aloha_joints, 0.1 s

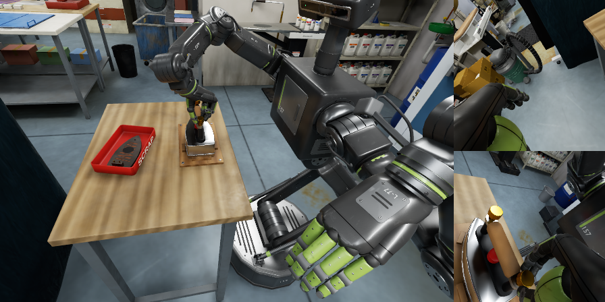R joints 120 0 -114 71 -37 113 28, 397 -22 1011, 0 0 -100, -81 -58 0, 18, tips 14 30 124, 23 63 125, 7 63 125, -10 42 56, -22 41 51. L joints -25 77 85 120 87 -115 27, 271 480 1098, 1 0 -100, -97 -26 -1, 96, tips 15 12 123, 21 -106 124, 4 -106 125, -13 -107 122, -28 -104 102. Torso joints 336. Base. Camera 462 596 1406, -20 -73 -65, -98 20 6
[-0.437, 1.349, 1.477, 2.099, 1.515, -2.007, 0.474, 1.00, 0.015, 0.012, 0.123, 0.021, -0.106, 0.124, 0.004, -0.106, 0.125, -0.013, -0.107, 0.122, -0.028, -0.104, 0.102, 2.093, -0.006, -1.991, 1.235, -0.643, 1.980, 0.484, 0.19, 0.014, 0.030, 0.124, 0.023, 0.063, 0.125, 0.007, 0.063, 0.125, -0.010, 0.042, 0.056, -0.022, 0.041, 0.051, 0.336, 0.000, 0.000, 0.000]

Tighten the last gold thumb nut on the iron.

[-0.437, 1.349, 1.478, 2.099, 1.516, -2.008, 0.475, 1.00, 0.015, 0.012, 0.123, 0.021, -0.106, 0.124, 0.004, -0.106, 0.125, -0.013, -0.107, 0.122, -0.028, -0.104, 0.102, 2.094, 0.092, -2.038, 1.244, -0.454, 1.821, 0.874, 0.03, 0.017, 0.046, 0.119, 0.022, 0.057, 0.123, 0.006, 0.057, 0.123, -0.010, 0.042, 0.056, -0.021, 0.041, 0.051, 0.336, 0.000, 0.000, 0.000]
